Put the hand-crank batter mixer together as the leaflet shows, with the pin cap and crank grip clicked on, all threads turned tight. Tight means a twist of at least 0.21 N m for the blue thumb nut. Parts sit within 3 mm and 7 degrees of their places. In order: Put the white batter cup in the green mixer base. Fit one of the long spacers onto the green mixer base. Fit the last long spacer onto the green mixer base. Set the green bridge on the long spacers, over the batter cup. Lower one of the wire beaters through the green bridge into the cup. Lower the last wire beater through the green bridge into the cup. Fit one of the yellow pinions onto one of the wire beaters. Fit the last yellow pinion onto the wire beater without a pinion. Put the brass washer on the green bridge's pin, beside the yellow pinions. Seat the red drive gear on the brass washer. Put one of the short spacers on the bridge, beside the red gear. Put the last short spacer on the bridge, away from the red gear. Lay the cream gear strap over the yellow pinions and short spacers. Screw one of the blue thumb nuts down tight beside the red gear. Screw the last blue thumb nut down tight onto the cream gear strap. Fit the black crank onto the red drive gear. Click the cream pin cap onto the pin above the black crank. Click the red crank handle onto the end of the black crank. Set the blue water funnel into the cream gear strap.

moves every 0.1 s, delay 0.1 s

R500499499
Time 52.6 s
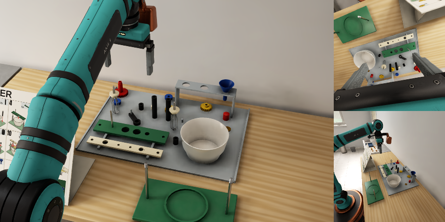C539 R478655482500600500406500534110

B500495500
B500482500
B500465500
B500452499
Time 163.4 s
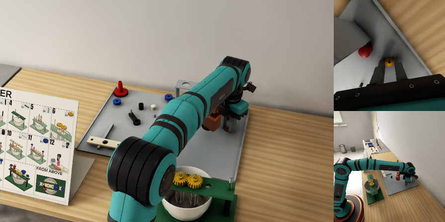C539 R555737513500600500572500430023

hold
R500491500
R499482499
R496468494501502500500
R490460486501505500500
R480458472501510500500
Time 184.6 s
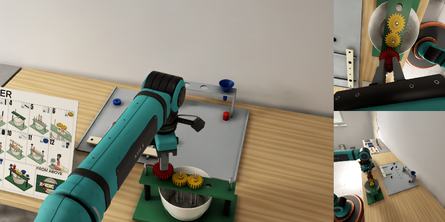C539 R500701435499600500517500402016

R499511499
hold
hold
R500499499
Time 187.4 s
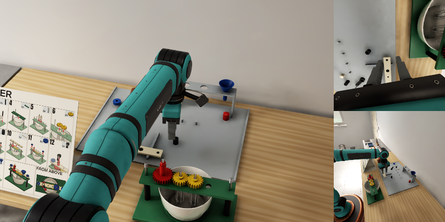C539 R508710480500600500487500401032

R507540548501510500500
R505540535501507500500
R503536519501504500500
R501528508
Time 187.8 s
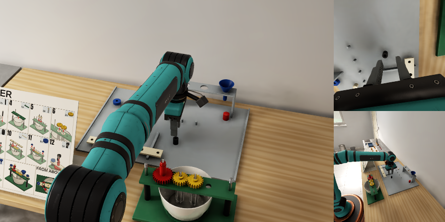C539 R510722494500600500477500403032

R500517502
hold
hold
hold
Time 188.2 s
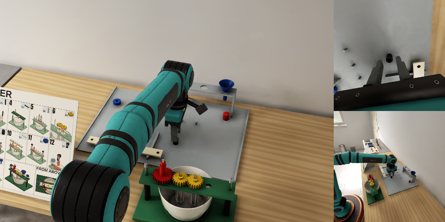C539 R510729497500600500475500403032

hold
R500505499
R500511499
R500516498
R500516499
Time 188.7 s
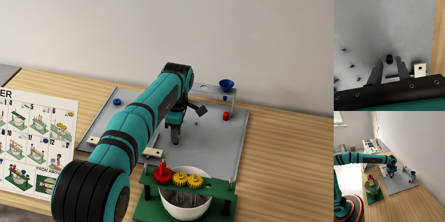C539 R510732497500600501475500403032

hold
R499505499
hold
R499499499500500500481
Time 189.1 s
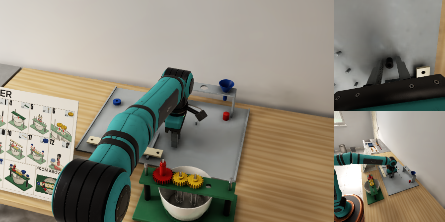C539 R510735497500600501475501403032

R500499499
hold
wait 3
R500491499
R500481499
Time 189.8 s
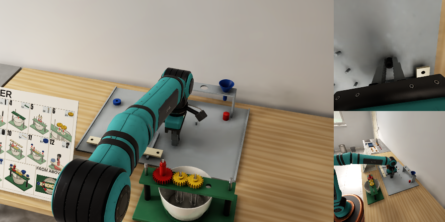C539 R510735497500600500475500403017

R499466498
R498455493
R492453478
R486455460
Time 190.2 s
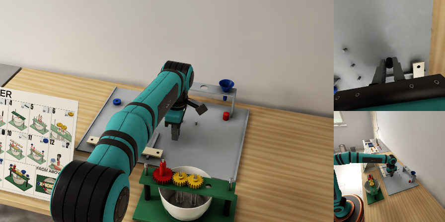C539 R510725496500600501475500403017

R481461446
R478465439
R478468438
R477469437499500500500
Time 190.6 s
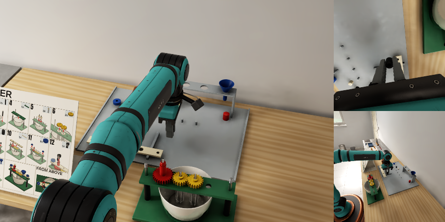C539 R504713479500600501475501403017

R478469437
R477469436
R478469436
R478469437
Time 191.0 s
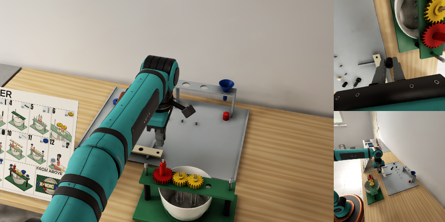C539 R497703459500600500475501403017

R479472441
R481477449
R487491465
R493504481
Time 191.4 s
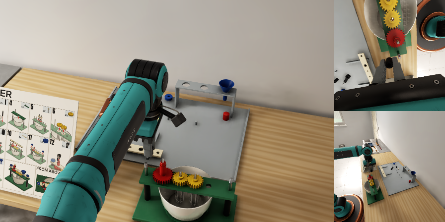C539 R490695441500600501475501403017

R498509493
hold
hold
hold
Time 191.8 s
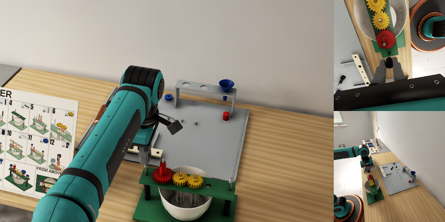C539 R489697438500600500475500403017

hold
hold
R499501499
R499503499
R499505499
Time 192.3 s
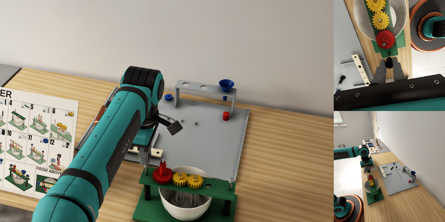C539 R489697438500600500475500403017

R500506499
R500506499
R500506499
R500505499
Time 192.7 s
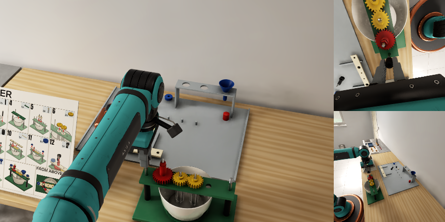C539 R489700438500600500475500403017

R500505499
R500505499
R500506499
R499505499
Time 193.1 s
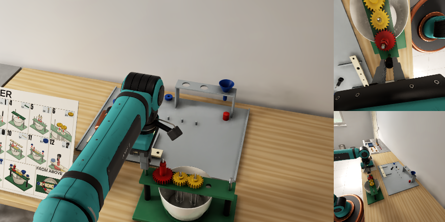C539 R489701438500600500475500403017

R499505499
hold
R500502499
R500499499
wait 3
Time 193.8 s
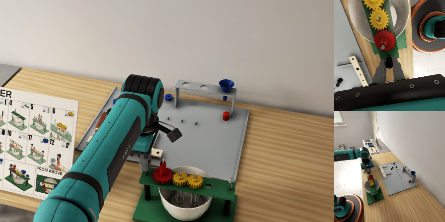C539 R489702438500600500475500403017

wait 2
R499500498
hold
R500500498
R501500498
R501500499
R501500500
R500500501
R499500501
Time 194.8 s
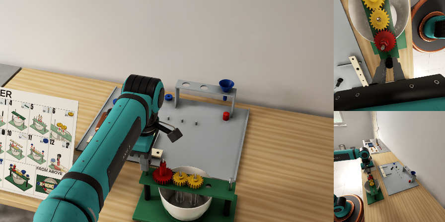C539 R489702438500600500475500403017

R498500500
R497500498
R498500497
R500499496
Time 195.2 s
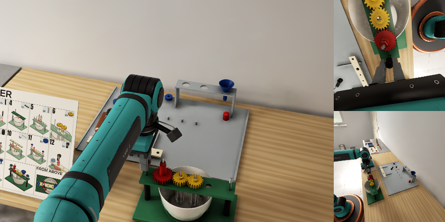C539 R489703438500600500475500403017

R500499498
hold
R500499499
hold
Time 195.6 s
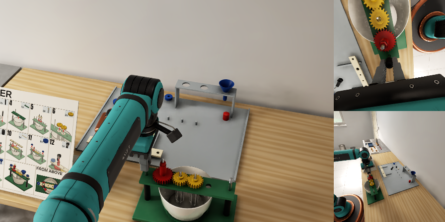C539 R489703438500600500475500403016

hold
R500506499
R500513499
R500518499
R500518499
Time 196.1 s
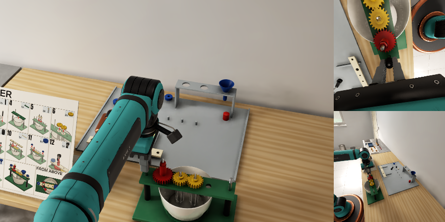C539 R489704438500600500475500403016

R500512499
hold
hold
hold
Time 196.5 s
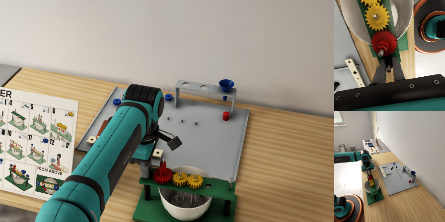C539 R489709438500600500475500403016

hold
R499499499500500500511
hold
hold
hold
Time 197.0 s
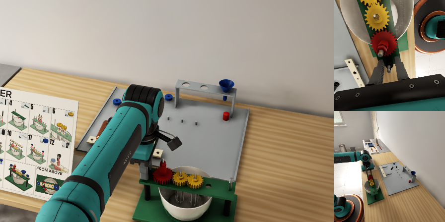C539 R489709438500600500475500403027

R500499499
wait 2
R500491499500500500505
R500482500
R500467501
R499458506
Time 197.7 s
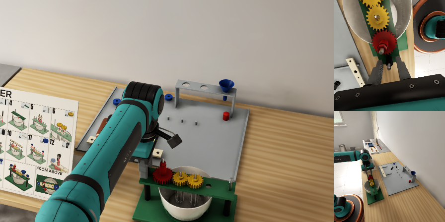C539 R489705438500600500475500403032

R497465524
R495480545
R494498562
R494508569
